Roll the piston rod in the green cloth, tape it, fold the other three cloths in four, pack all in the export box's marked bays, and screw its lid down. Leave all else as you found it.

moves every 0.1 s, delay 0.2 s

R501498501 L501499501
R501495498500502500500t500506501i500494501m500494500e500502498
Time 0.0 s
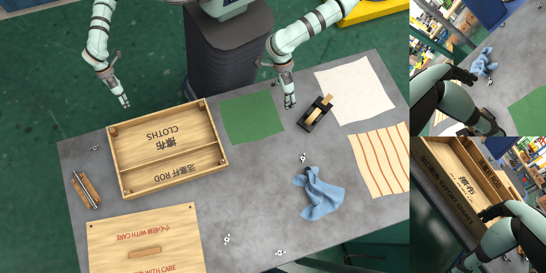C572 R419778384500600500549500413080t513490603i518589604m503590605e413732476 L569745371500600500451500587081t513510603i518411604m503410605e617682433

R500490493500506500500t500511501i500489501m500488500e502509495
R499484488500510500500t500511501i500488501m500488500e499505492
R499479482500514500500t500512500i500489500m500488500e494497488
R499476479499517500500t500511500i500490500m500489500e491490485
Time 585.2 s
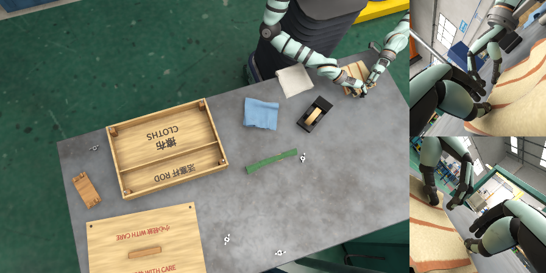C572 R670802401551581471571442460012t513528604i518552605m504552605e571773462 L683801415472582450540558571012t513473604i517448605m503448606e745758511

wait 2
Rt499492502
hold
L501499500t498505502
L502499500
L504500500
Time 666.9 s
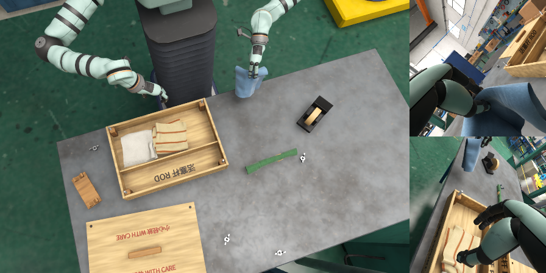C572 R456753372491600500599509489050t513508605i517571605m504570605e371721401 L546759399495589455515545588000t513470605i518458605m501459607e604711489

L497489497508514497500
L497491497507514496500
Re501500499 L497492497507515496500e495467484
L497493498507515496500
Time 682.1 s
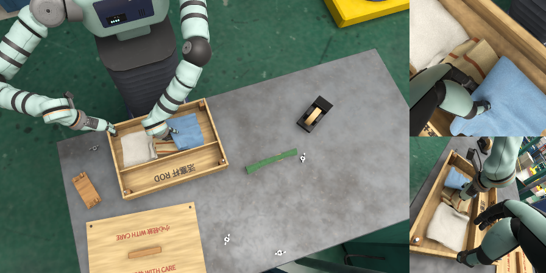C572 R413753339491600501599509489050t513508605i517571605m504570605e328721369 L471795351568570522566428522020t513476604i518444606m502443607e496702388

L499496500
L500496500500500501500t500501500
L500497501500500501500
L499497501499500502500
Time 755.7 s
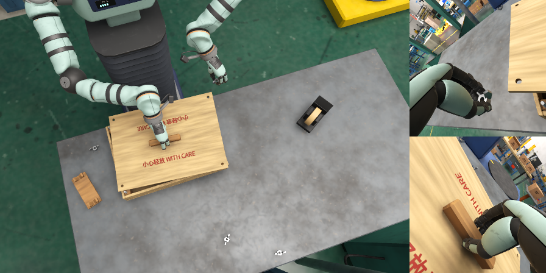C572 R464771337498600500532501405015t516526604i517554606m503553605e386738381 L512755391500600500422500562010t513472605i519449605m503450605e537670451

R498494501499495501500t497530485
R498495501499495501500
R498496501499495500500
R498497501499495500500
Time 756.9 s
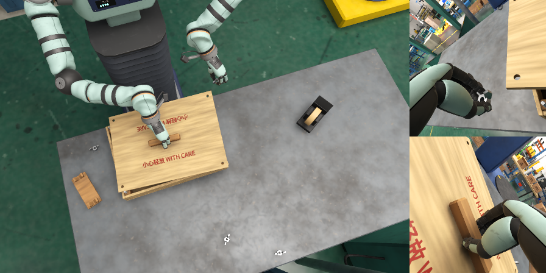C572 R464770337496600496550499414015t517526604i516555606m503552605e382738379 L513755391500600500422500562010t513472605i519449605m503450605e537670451

R497497501499494501500
R497498500499494501500 Lt504482493i498513495m501506497
R497498500499494500500t491529486
R497497501499494500500
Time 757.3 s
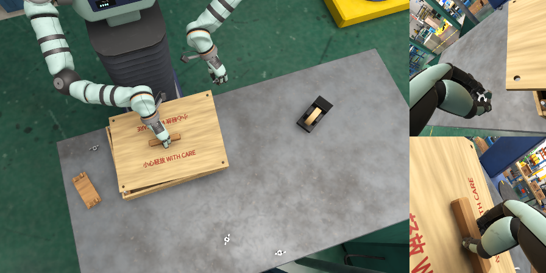C572 R464770337496600495557498418015t518526604i516556606m503552605e381738379 L513755391500600500422500562010t513472605i518449605m504450605e537670451

R497497501499494500500
R497497501499494500500t489529485
R497498501499494500500
R497498501499494500500
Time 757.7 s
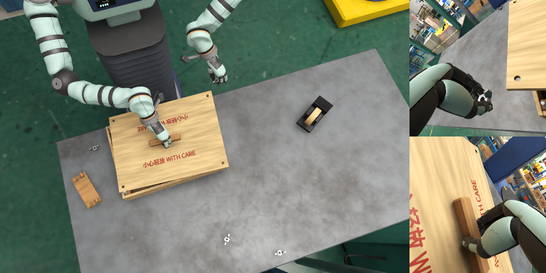C572 R464771336496600493562497422015t518526604i516556606m503551605e380738378 L513755391500600500422500562010t515472605i517449605m504451605e537670451

Lt500482493i500513495m500504498
R497497501499497500500
hold
R497497501500498500500
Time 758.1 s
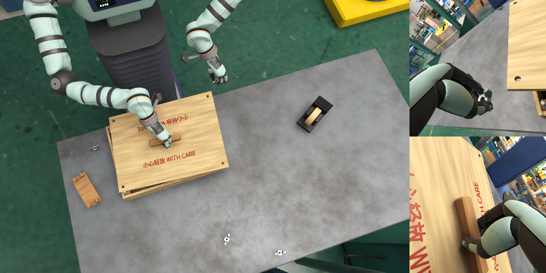C572 R464771336496600492566497425015t518527604i516556606m503551605e379738378 L513755391500600500422500562010t515472605i518449605m504450605e537670451

hold
hold
R498497501499500500500t487529485i501473487
R498499502499501500500
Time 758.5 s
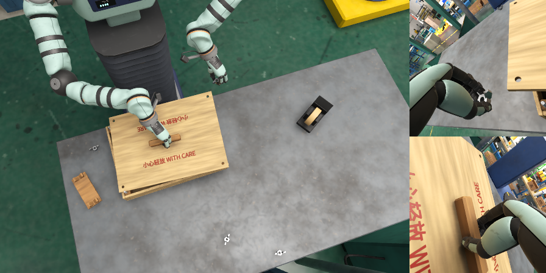C572 R464771336496600492567497425015t518527603i516557606m503551605e379738378 L513755391500600500422500562010t513472605i518449605m504450605e537670451

R499501502500502500500
R499502502500502500500
R499503502
R499503502
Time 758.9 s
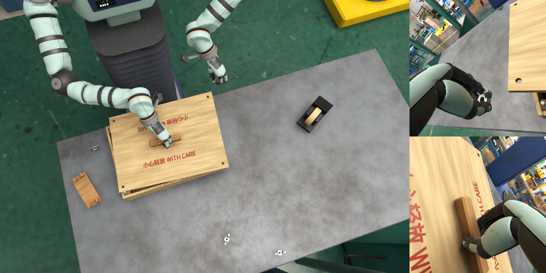C572 R464772337495600492564497423015t517527603i516557606m503552605e380738379 L513755391500600500422500562010t513472605i518449605m504450605e537670451

R499503501500499500500
R498503501
R498503501500500499500
R498503501e499499500
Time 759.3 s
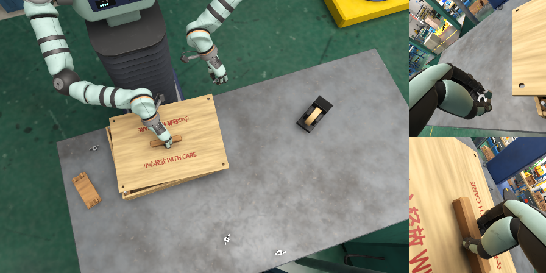C572 R465775337495600492563497422015t517527603i516557606m503552605e381739380 L513755391500600500422500562010t513472605i518449605m504450605e537670451

R498502502e500499499
R498502501
R498501501t489528486
R498500501
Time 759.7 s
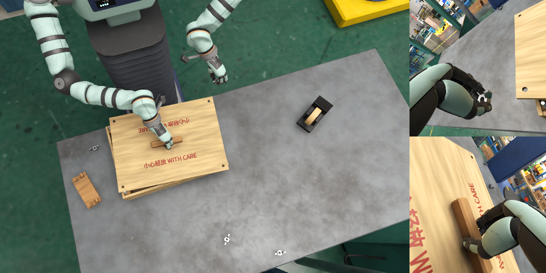C572 R465778337495600492562497421015t516527603i516557606m503552605e381740380 L513755391500600500422500562010t513472605i518449605m504450605e537670451

hold
hold
hold
hold
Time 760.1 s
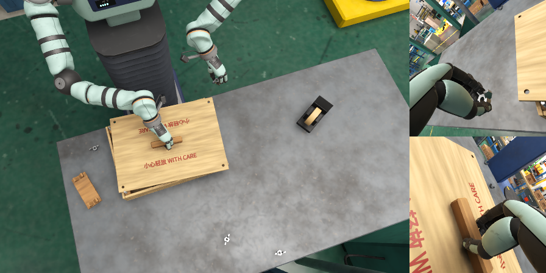C572 R465779337495600492562497421015t516526604i516556606m503552604e381740380 L513755391500600500422500562010t513472605i518449605m504450605e537670451

R498499501t495515494i501485495m500496498
Rt499500500i500499500m500499500
R498499501500499500500t500499500i500501500m500501500
Rt499498500i500502500m500502500
Rt499499500i500502500m500503500
Rt499498500i500502500m500503500
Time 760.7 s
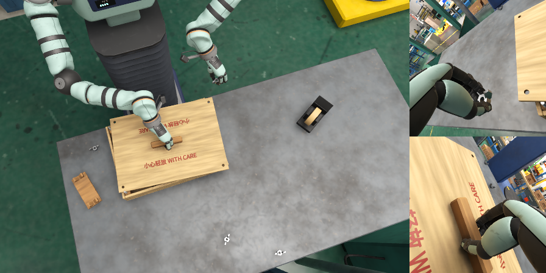C572 R465779337495600492562497422021t517523604i516559606m503554604e381740380 L512755391500600500422500562010t513472605i518449605m504450605e537670451

Rt498491500i500508499m500509500
Rt496489500i501507499m500509500
Rt497492500i501504499
Rt498497500
Ri501499500m500502500
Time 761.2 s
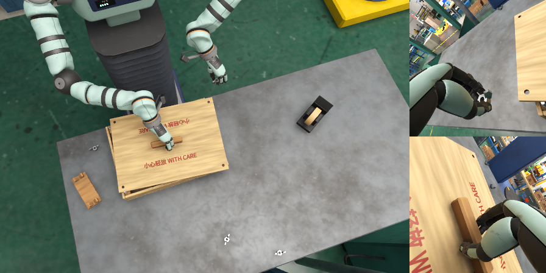C572 R465779337495600492562497422036t515515604i516566605m503562605e381740380 L512755391500600500422500562010t513472605i518449605m504450605e537670451

Rm500501501
hold
Rt499500500
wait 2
R499498500500503499500
R499499500501506498500
R499499501502509498500
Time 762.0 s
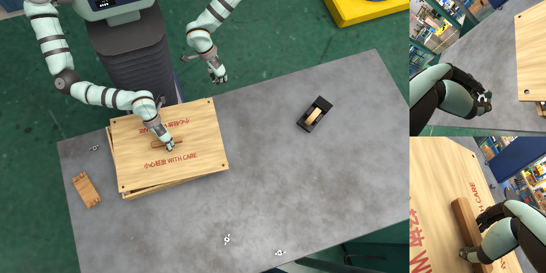C572 R465779337495600492562497422038t513514604i517565605m503564605e381740380 L512755391500600500422500562010t513472605i518449605m504450605e537670451

R499499502502511497500
R500499501502512497500
R499498500503512497500
R499498501503512497500
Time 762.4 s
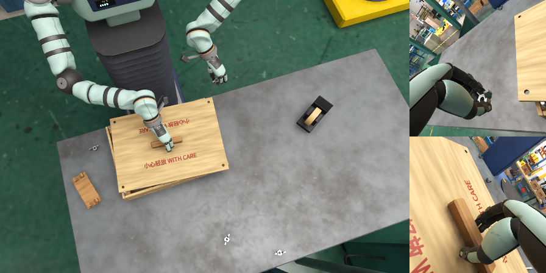C572 R465779337498600496550497413038t513514604i517565605m503564605e383742382 L512755391500600500422500562010t513472605i518449605m504450605e537670451

R500499501502512497500
R500499501502513496500
R499498501502512497500
R499498501502509498500
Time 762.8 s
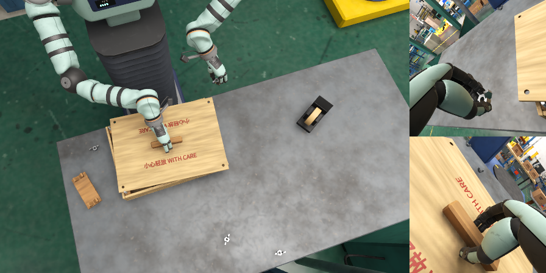C572 R466779337502600500533499405038t513514604i517565605m503564605e386743384 L512755391500600500422500562010t513472605i518449605m504450605e537670451

R499498501501505498500
R499499501500502499500
hold
hold
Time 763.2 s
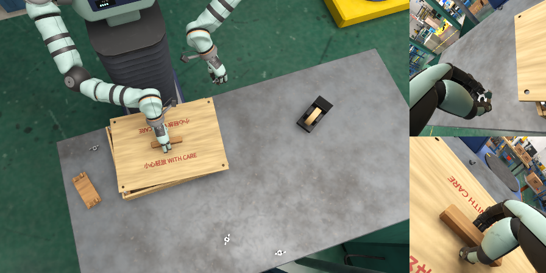C572 R466779337506600502521501402038t513514604i517565605m503564605e388744385 L512755391500600500422500562010t513472605i518449605m504450605e537670451

Rt500502501i500498501m500497500
Rt500508501i500492501m500491500
Rt500512500i500488500m500488500
R498498500t500504500i500495500m500497500
Rt501511498i500492498m500496499
